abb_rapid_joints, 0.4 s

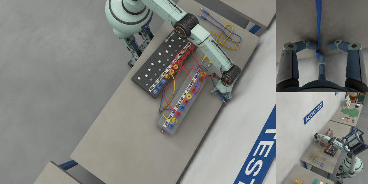R joints 12 72 25 -2 60 -50, 736 -182 854, 24 -11 -96, 76 64 11, 30, tips 0 -23 133, 20 12 132, -20 12 133. Torso joints 277. Base. Camera 433 -694 2143, -11 17 -98, 84 54 0
MoveAbsJ [12.4,72.2,25.5,-2.1,59.9,-50.5], vmax, fine, tool0;
g_MoveTo 30.4;
Set_thumb [0.0,-23.1,132.6];
Set_index [20.3,11.8,132.4];
Set_middle [-19.9,11.6,132.7];
Set_torso [276.8];
Set_base [0.0,0.0,0.0];

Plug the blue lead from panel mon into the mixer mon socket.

MoveAbsJ [12.8,71.0,28.5,-3.5,57.3,-46.2], vmax, fine, tool0;
g_MoveTo 21.2;
Set_thumb [0.0,-19.1,132.6];
Set_index [16.3,9.8,132.4];
Set_middle [-15.9,8.6,132.7];
